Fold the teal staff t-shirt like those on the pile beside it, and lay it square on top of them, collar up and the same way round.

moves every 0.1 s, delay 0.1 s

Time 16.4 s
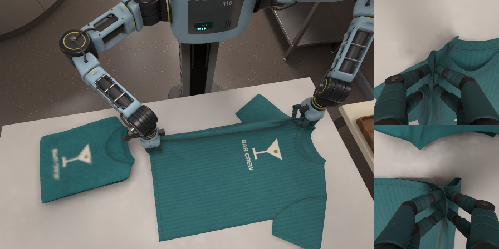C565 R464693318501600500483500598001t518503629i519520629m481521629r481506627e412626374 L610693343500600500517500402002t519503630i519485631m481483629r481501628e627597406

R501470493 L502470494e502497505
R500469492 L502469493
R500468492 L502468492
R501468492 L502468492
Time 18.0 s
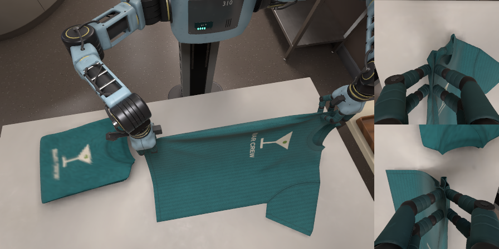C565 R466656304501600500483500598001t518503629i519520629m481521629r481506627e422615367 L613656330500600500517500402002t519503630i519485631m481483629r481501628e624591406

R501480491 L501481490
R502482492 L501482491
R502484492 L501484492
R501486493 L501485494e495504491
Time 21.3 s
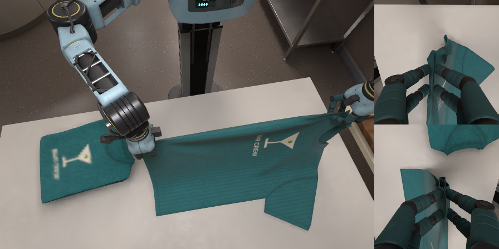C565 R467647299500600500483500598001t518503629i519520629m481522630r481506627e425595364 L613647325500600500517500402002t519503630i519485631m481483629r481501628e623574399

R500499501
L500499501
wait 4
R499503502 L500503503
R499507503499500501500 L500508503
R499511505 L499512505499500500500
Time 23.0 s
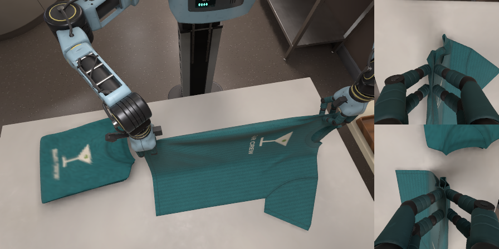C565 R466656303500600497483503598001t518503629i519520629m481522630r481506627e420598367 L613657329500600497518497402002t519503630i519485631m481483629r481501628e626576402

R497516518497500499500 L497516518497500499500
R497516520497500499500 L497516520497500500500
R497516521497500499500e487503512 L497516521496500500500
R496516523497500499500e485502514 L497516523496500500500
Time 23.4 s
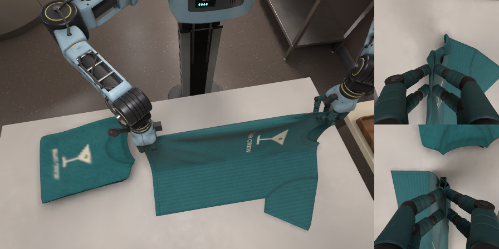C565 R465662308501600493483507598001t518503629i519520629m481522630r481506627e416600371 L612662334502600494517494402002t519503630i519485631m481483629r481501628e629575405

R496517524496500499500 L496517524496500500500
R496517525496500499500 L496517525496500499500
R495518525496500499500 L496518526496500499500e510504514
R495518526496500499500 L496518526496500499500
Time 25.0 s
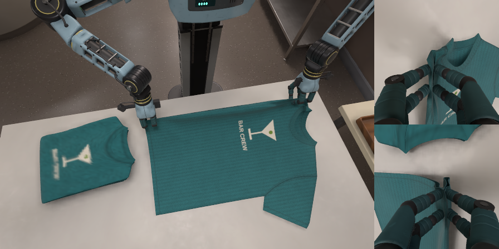C565 R460686336504597476483525595001t518503629i519520629m481522630r481506627e400606391 L607687362504597476517475405002t519503630i519485631m481483629r481501628e639581420

R497518520496500499500 L496518521497500500500
R496517520496500499500 L496518520496500500500
R497517520496500499500 L497517520496500500500
R497516520496500499500 L497516519496500499500
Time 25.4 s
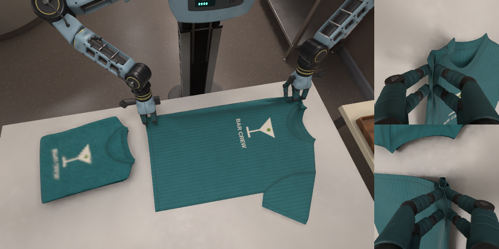C565 R459693343505596472483528594001t518503629i519520629m481522630r481506627e398607395 L606693368505596472517472405002t519503631i519485631m481483629r481501628e642587423

R497515519497500500500 L497515519497500499500
R497514518497500500500 L497514518497500499500
R497513517497500500500 L497513517497500500500
R497513517497500499500 L497512516497500500500
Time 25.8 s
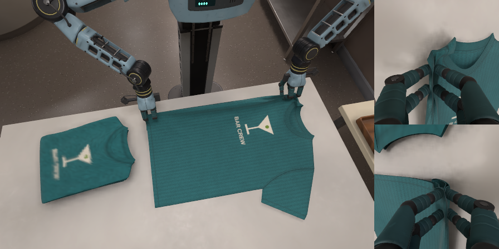C565 R458698348505595468484532593001t518503629i519520629m481521630r481506627e397608398 L605698374506595469517468407002t519503631i519485631m481483629r481501628e644592427

R497512516497500499500 L497512516497500500500i500540473
R497511515 L497511515497500499500
R498510514498500500500 L497510514497500499500e503508506
R498509513498500500500 L498509513e501505500
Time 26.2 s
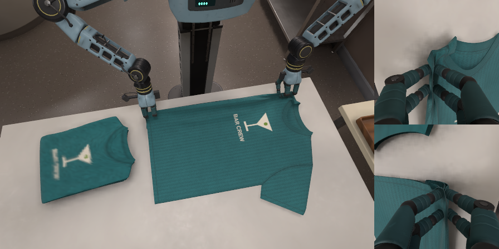C565 R457702353506594466484535592001t518503629i519520629m481521630r481506627e396608400 L604702379506594466517465408002t519503631i519485631m481483629r481501628e645597430

R498507512498500500500 L498508512498501500500e499501496
R499505509 L499505509e499497495
hold
hold
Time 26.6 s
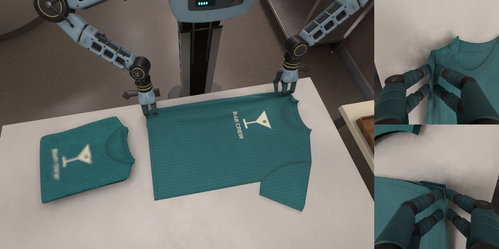C565 R457704357506593464484537592001t518503629i519520629m481521630r481506627e396609401 L603705382506593464516463408002t519503631i519485631m481483629r481501628e645598430

hold
hold
Rt500522484i500465481m500465481 Lt500475483i500540474m500531482r500470476
Rt500511491i500473488m500473488r500516486 Lt500485489i500530483m500523489r500481486
Rt500489500i500491498m500490497r500490500 Lt500506498i500508496m500506498r500504499
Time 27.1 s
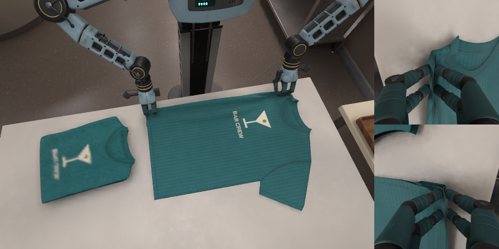C565 R457705357506593464484537592001t518503629i519520629m481521630r481506627e396609401 L603705383506593464516463408002t519503631i519485631m481483629r481501628e645598429

Rt500475502i500505502m500503501r500471504 Lt500521500i500490500m500492502r500523503
Rt500474502i500509502m500507502r500468504 Lt500523501i500486501m500489503r500526503
Rt500477501i500512502m500510502r500471502 Lt500520501i500483502m500487503r500525502
Rt500490500i500507501m500506501r500487501 Lt500508500i500492501m500493501r500511500
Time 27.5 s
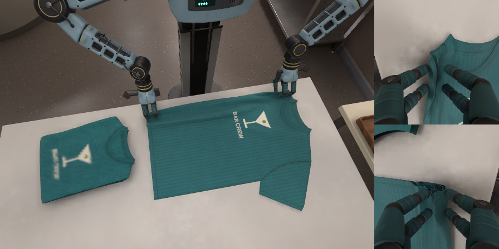C565 R457705357506593464484537592027t518479631i519522630m481523631r481480631e396609401 L603705383506593463516463408029t519523631i519478630m481477631r481521631e645598430

Rt500497500i500502500m500502500r500497500 Lt500501500m500498500r500503500
Rt500501500 Lr500498500
Rr500502500 Li500501500
Lt500499500
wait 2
R499494501501500500500t500490500i500511500m500510500r500490500 L499494501501500500500t500510500i500490500m500490500r500510500
R499487502503500500500t500487500i500514500m500513500r500487500 L499487502503499500500t500513500i500486500m500487500r500514500
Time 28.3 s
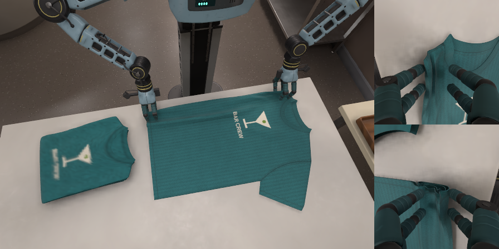C565 R457705357506593464484537592037t518473631i519526631m481527631r481473631e396609401 L603705383506593463516463408037t519527631i519474631m481473631r481526631e645598430

R499480502505500500500m500512500 L499480502505499501500
R500476502506500501500i500507500 L500476502506500501500t500506500
R500474500507500501500 L500474500508500501500i500497500e494466492
R501472498509500502500 L500472498509500501500e489459485
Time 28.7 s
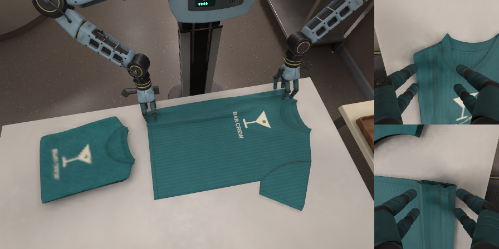C565 R457700357505594468484533593062t518461631i519539631m481538631r481462631e395607403 L603700383506594467516467407062t519539631i519461631m481461631r481539631e645593431

R501471492511500502500 L502471493511500502500e482450476
R502470486512500502500 L503469487513500502500
R504470479513500502500 L505469479513500502500
R505471474512500502500 L505471472512500502500e473461474
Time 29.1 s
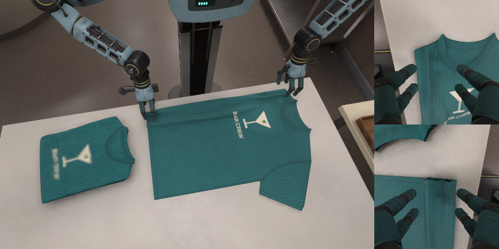C565 R457691356503597478483522596063t518460631i519540631m481540631r481461631e395605403 L603691382504598478517478404063t519540631i519460631m481460631r481540631e640579425

R506475471511500501500 L504475469510500502500e484481483
R506479470509500501500 L504479468509500502500e492495488
R506483470508500501500e514495468 L505483469508500502500
R507485470507500501500e515497470 L505485469507500502500
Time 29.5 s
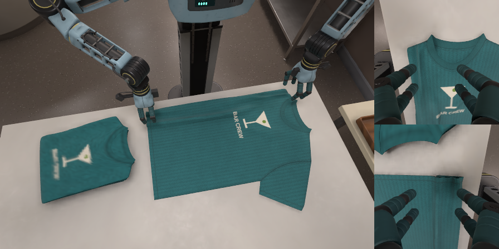C565 R458683347502600491483509598063t518460631i519540631m481540631r481461631e398605395 L605683373502600490517490402064t519540631i519460631m481460631r481540631e634570418

R506487469505500501500e516497471 L504488469505500502500
R506489469504500501500e516498473 L504489469504500501500
R505491470503500501500 L504492471503500501500
R505493472 L504494472
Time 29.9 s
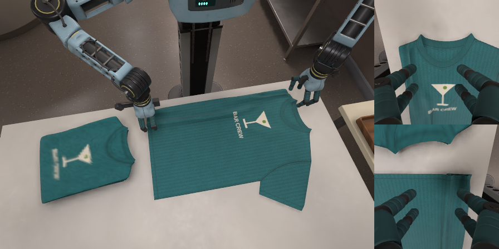C565 R460679337500600498483502599063t518460631i519540631m481540631r481461631e403604385 L607679362500600498517498402064t519540631i519460631m481460631r481540631e632571414

R504496475501500500500 L504496475501500501500
R504497479 L504497479501500500500
R503498486 L503498486
R501499493
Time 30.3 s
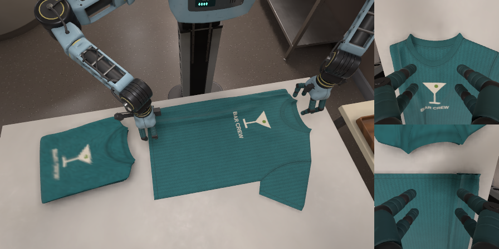C565 R462677328500600500483500599063t518460631i519540631m481540631r481461631e407604379 L608677354500600500517500401064t519540631i519460631m481460631r481540631e631573409

hold
hold
hold
B504500500
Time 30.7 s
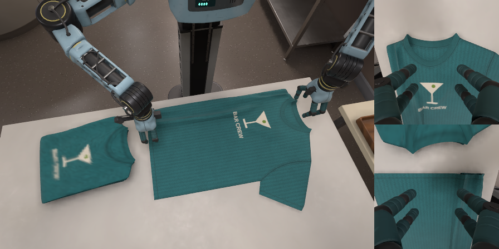C565 R462677326500600500483500599063t518460631i519540631m481540631r481461631e408604378 L609677352500600501517501401064t519540631i519460631m481460631r481540631e630574408

B513500500
B524500500
B530500500
B527500500
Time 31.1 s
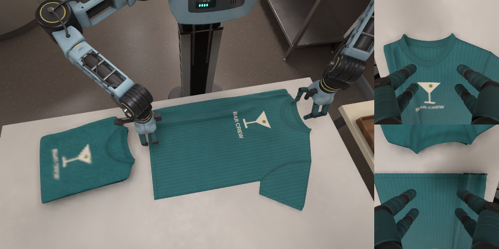C565 R463676322500600499483501599063t518460631i519540631m481540631r481461631e409604373 L609676348500600500517500401064t519540631i519460631m481460631r481540631e631574403

B516500500
hold
hold
L499497506
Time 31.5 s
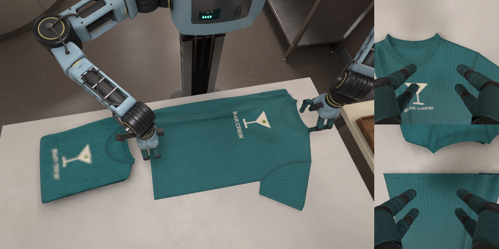C565 R465678312500600501483499599063t518460631i519540631m481540631r481461631e410604366 L611678338500600501517501401064t519540631i519460631m481460631r481540631e632574396

hold
hold
hold
hold
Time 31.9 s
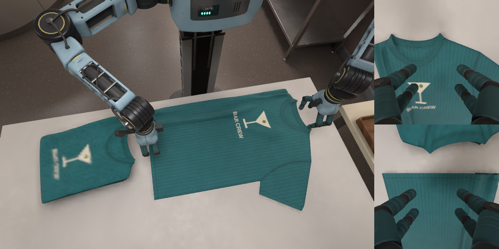C565 R464677314500600500483500599063t518460631i519540631m481540631r481461631e411604366 L611677340500600500517500401064t519540631i519460631m481460631r481540631e632574395

hold
hold
hold
hold
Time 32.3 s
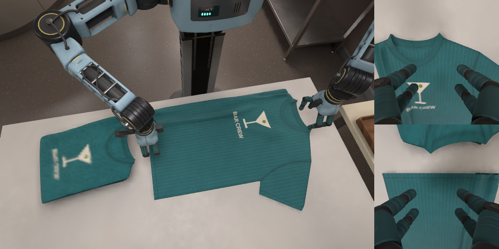C565 R464677314500600500483500599063t518460631i519540631m481540631r481461631e410604366 L611677340500600500517500401064t519540631i519460631m481460631r481540631e632574396

hold
hold
R500500502 L500500502
R500505502e501506499 L500505502e500507499
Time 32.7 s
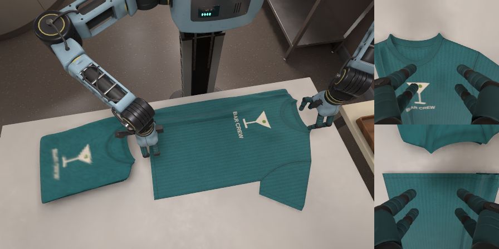C565 R464677314500600500483500599063t518460631i519540631m481540631r481461631e411604366 L611677339500600500517500401064t519540631i519460631m481460631r481540631e632574396

R500514501e501515499 L500514501e500515499
R500524500e501523498 L500524501e499524498
R500531500e501529498 L500531500e499530497
R500534501e501531498 L500534501e499532496
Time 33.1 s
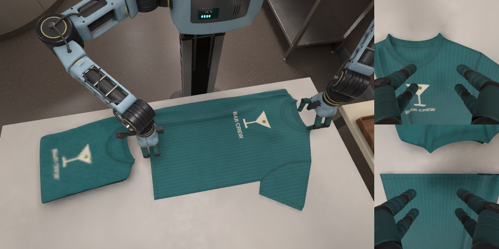C565 R464681314500600500483500599063t518460631i519540631m481540631r481461631e411608366 L611681340500600500517500401064t519540631i519460631m481460631r481540631e632577395

R500531502e501530499 L500531501e499530497
R500528502e501528499 L500528501e499528498
R500525501e501527499 L500526501e500528499
R500521501e500525499 L500522501e500526501
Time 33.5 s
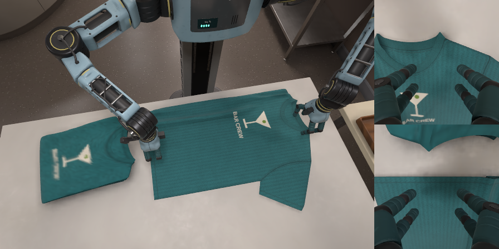C565 R464691314500600500483500599063t518460631i519540631m481540631r481461631e411617366 L611691340500600500517500401064t519540631i519460631m481460631r481540631e632587395

R500514500e500520500 L500514501e500520502
R500507501
hold
hold
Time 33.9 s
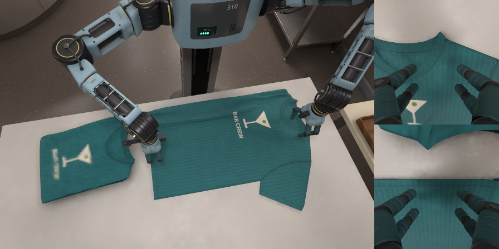C565 R464697314500600500483500599063t518460631i519540631m481540631r481461631e411624366 L611697339500600500517500401064t519540631i519460631m481460631r481540631e632594396

hold
hold
R501500494 L500495498
R502500488 L501488495
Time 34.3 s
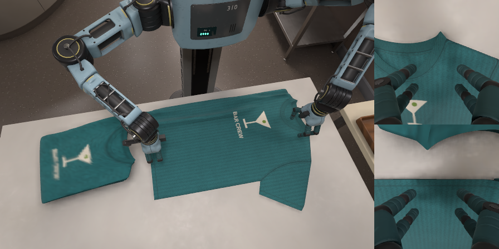C565 R464697314500600500483500599063t518460631i519540631m481540631r481461631e411624366 L611697339500600500517500401064t519540631i519460631m481460631r481540631e632594396

R504500480 L501481491
R505500475 L502477489
R505500472 L502474487
R506500472 L502473487
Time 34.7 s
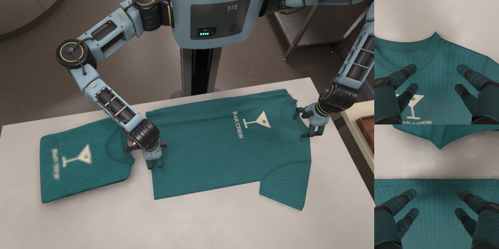C565 R466697307500600500483500599063t518460631i519540631m481540631r481461631e414625362 L611691337500600500517500401064t519540631i519460631m481460631r481540631e632593396

R505500474 L501475488
R505500478 L501479490
R503499486 L501486494
R502499493
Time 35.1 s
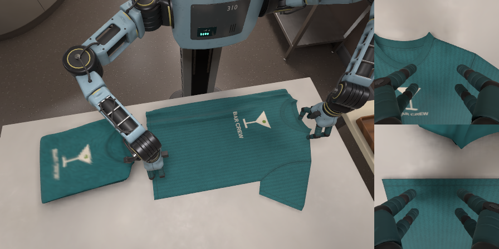C565 R467697299500600501483499599063t518460631i519540631m481540631r481461631e419625357 L612684332500600500517500401064t519540631i519460631m481460631r481540631e631591397

L500497500
hold
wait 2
L501499501499499500500
L505498502499496501500
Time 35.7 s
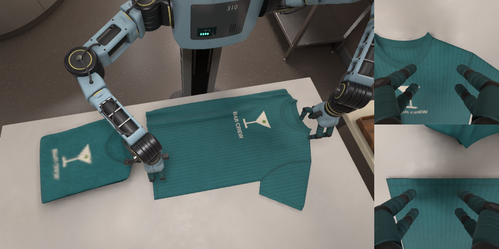C565 R468697298500600500483500599063t518460631i519540631m481540631r481461631e420626356 L612682332500600500517500401064t519540631i519460631m481460631r481540631e630590396

L512496504498490503500
L521495506497483506500e512502517
L530493508496474510500e516503526
L538493511494466515500e520505534
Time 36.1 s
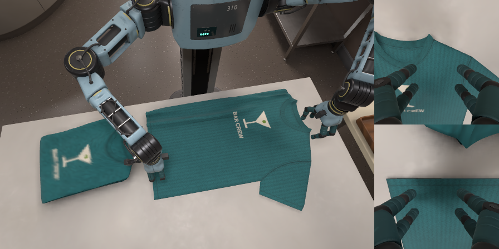C565 R468697298500600500483500599063t518460631i519540631m481540631r481461631e420626356 L615682332497600498526499403064t519540631i519460631m481460631r481540631e632590399

L542494514493458520500e523510543
L543497517493452525500e525517550
L540502518493446531500e525527554
L532509516493442538500e524539556
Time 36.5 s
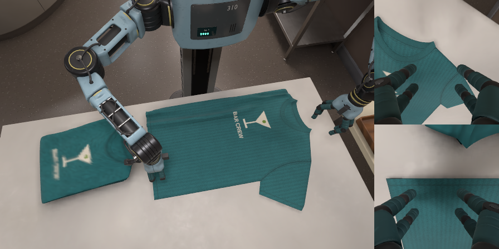C565 R468697298500600500483500599063t518460631i519540631m481540631r481461631e420626356 L627679336481597486563502423064t519540631i519460631m481460631r481540631e640593413

L521516513494443543500
L510520514497457539500e515553545
L501520518500479526500e509549533
L493519521503499513500e505544521
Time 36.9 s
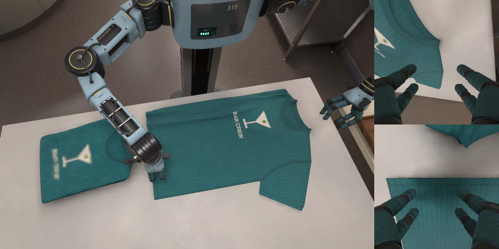C565 R468697298500600500483500599063t518460631i519540631m481540631r481461631e421626356 L636683340457581460590533471064t519540631i519460631m481460631r481540631e647607431

L485519521504512505500e503542511
Re502497499 L477519518504519501500e502542503
L470519514504524499500e501541493
L466517508505527497500e499539482
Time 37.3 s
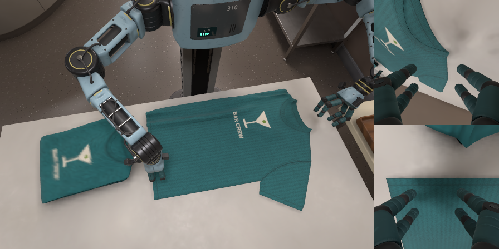C565 R468697298500600500483500599063t518460631i519540631m481540631r481461631e421626356 L632689346447577464584544469064t519540631i519460631m481460631r481540631e648620436

L463513501505530495500e497537473
L463509495505532491500e496529463
L466504489503533488500e495519457
L469500481499533485500e493512453
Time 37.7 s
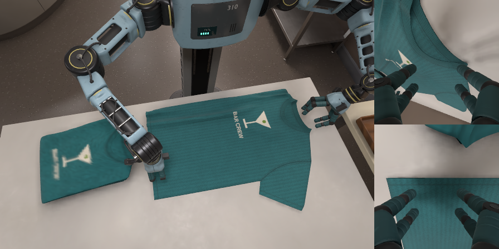C565 R468697298500600500483500599063t518460631i519540631m481540631r481461631e421625356 L621694348442580486573543447064t519540631i519460631m481460631r481540631e647631430

L472496474495533483500e492503452
L476491469492532482500e490496451
L482487467491530481500e489488452
L488483468491528479500e489482458
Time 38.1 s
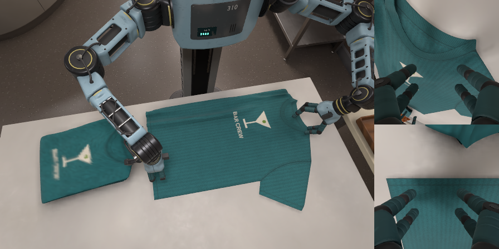C565 R468697298500600500483500599063t518460631i519540631m481540631r481461631e421625356 L613695342452588502557533425064t519540631i519460631m481460631r481540631e645634415

L493481470491525479500e489478463
L498479473492522479500e488477466
L502478476493519480500e489475472
L504479479494515482500e490476477
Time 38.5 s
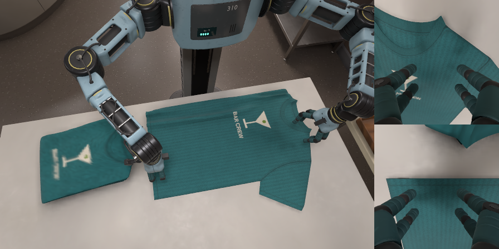C565 R468697298500600500483500599063t518460631i519540631m481540631r481461631e421625356 L610690331477597505534512407064t519540631i519460631m481460631r481540631e642628403

L506481483495512484500e491481482
L505484487496509488500e492484487
L504488492497506491500
L502493496
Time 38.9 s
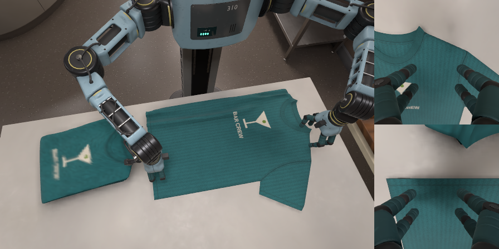C565 R468697298500600500483500599063t518460631i519540631m481540631r481461631e421625356 L612684325495600501520502402064t519540631i519460631m481460631r481540631e639621396

hold
L500499500500501499500
hold
hold
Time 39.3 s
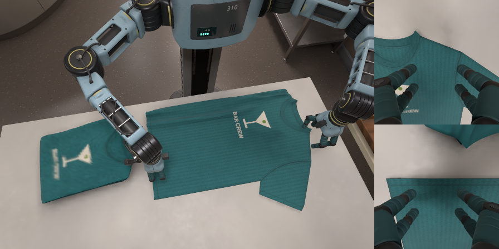C565 R468697298500600500483500599063t518460631i519540631m481540631r481461631e421625356 L613682323500600500518500402064t519540631i519460631m481460631r481540631e638619395

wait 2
L500500502
R500502501 L500505502
R500504501 L500511502
R499507501 L500517501
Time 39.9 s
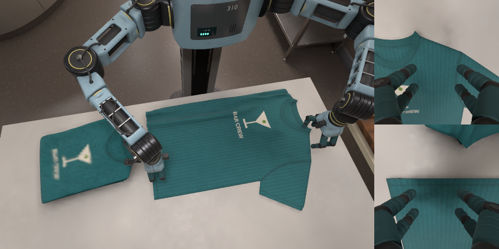C565 R468697298500600500483500599063t518460631i519540631m481540631r481461631e421625356 L613682323500600500517500401064t519540631i519460631m481460631r481540631e638619395

R499508501 L500522501
R499510501 L500526501
R500511501 L500529502
R500511501 L499530502
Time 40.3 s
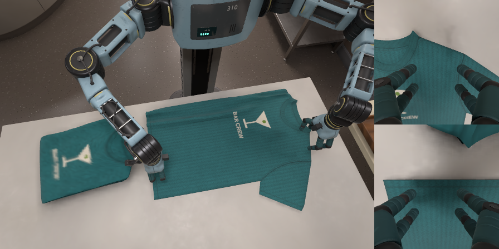C565 R467700298500600500483500599063t518460631i519540631m481540631r481461631e421626356 L613689323500600500517500401064t519540631i519460631m481460631r481540631e638622395

R500511502 L499530502
R500511502 L499529502
R500510502 L500527502
R500509501 L500524502
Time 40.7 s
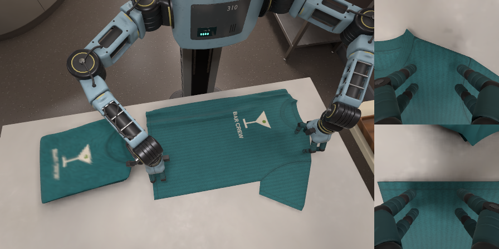C565 R468704298500600500483500599063t518460631i519540631m481540631r481461631e421627356 L613699324500600500517500401064t519540631i519460631m481460631r481540631e637625394

R500508501 L500520501
R499506501 L500515501
R499505501 L500509501
R499505501 L500506501
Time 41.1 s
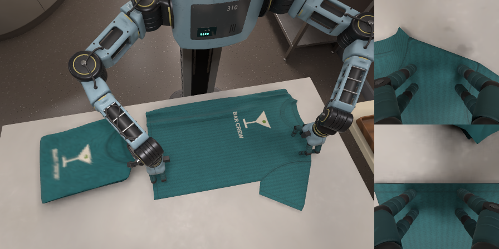C565 R468707298500600500483500599063t518460631i519540631m481540631r481461631e422629356 L613706324500600500517500401064t519540631i519460631m481460631r481540631e637628393

R500505501 L499505501
R500505501 L499505501
R500504501 L500505501
L500503501
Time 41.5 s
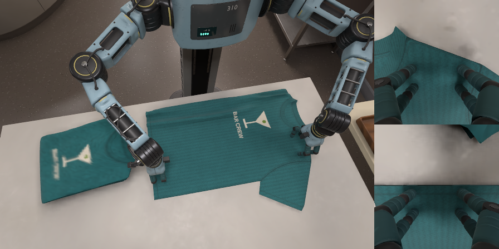C565 R467708298500600500483500599063t518460631i519540631m481540631r481461631e422629355 L613708324500600500517500401064t519540631i519460631m481460631r481540631e636629393

hold
hold
R500503502t500505500i500495500m500495500r500505500 L500502502t500495500i500505500m500505500r500495500
R500503503 L500502503
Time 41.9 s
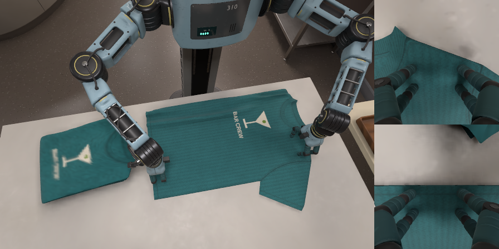C565 R467708298500600500483500599063t518460631i519540631m481540631r481460631e422629355 L613708324500600500517500401063t519540631i519460631m481460631r481540631e636629392

R500503504t500505500i500495500m500495500r500505500 L499502504t500495500r500495500
R499503504t500505500i500495500m500495500r500505500 Lt500495500i500505500m500505500r500495500
R499503504t500505500i500495500m500495500r500505500 L500502503t500495500i500505500m500505500r500495500
R499503504t500505500i500495500m500495500r500505500 L500502503t500495500i500505500m500505500r500495500
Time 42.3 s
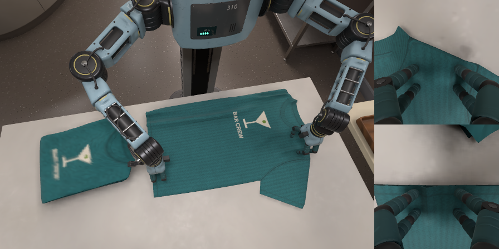C565 R467708299500600500483500599054t518466631i519536631m481535631r481465631e422629356 L612708325500600500517500401054t519534631i519465631m481464631r481536631e636629393

R499503504t500505500i500495500m500495500r500505500 L500502504t500495500i500505500m500505500r500495500
R499503504t500505500i500495500m500495500r500505500 L499502504t500495500i500505500m500505500r500495500
R499503504m500495500r500505500 L499502504t500495500i500505500m500505500r500495500
R499503504t500504500i500500501m500500501r500505500 L499502504t500495500i500500501m500500501r500496500
